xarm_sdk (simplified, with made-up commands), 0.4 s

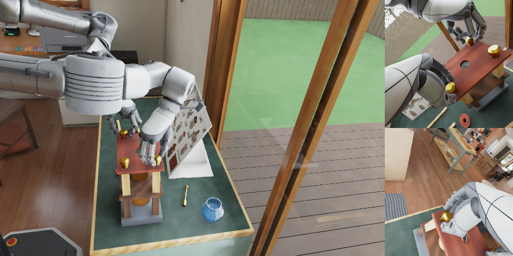R 606 -180 287, 0 0 -100, -77 -64 0, 31, tips 15 27 134, 25 74 136, 7 75 136, -11 43 71. L 511 -35 287, 0 0 -100, -98 18 0, 30, tips 15 -28 134, 26 -73 135, 7 -74 135, -11 -43 71. Base. Camera 518 -844 866, 23 79 -57, 97 -21 9
right.set_servo_cartesian([606.1, -179.5, 286.8, 179.8, 0.1, -50.0])
right.set_gripper_position(253)
right.move_thumb(14.8, 27.3, 133.8)
right.move_index(25.5, 74.0, 135.5)
right.move_middle(7.0, 74.7, 135.6)
right.move_ring(-10.6, 43.3, 71.0)
left.set_servo_cartesian([510.8, -35.1, 286.6, -179.9, -0.2, -100.3])
left.set_gripper_position(247)
left.move_thumb(14.8, -27.5, 133.7)
left.move_index(26.1, -73.5, 135.1)
left.move_middle(6.9, -74.2, 135.3)
left.move_ring(-10.8, -43.3, 71.0)
base.move(0.0, 0.0, 0.0)

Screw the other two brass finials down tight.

right.set_servo_cartesian([605.7, -178.6, 286.8, 180.1, -0.2, -50.0])
right.set_gripper_position(162)
right.move_thumb(15.8, 31.3, 134.8)
right.move_index(25.5, 67.4, 135.6)
right.move_middle(6.9, 66.6, 135.7)
right.move_ring(-10.6, 43.1, 70.4)
left.set_servo_cartesian([511.1, -34.6, 287.1, -180.0, 0.3, -100.3])
left.set_gripper_position(177)
left.move_thumb(14.8, -30.5, 133.7)
left.move_index(25.1, -69.5, 135.1)
left.move_middle(6.9, -67.6, 135.3)
left.move_ring(-10.8, -44.0, 70.6)
base.move(0.0, 0.1, 0.0)
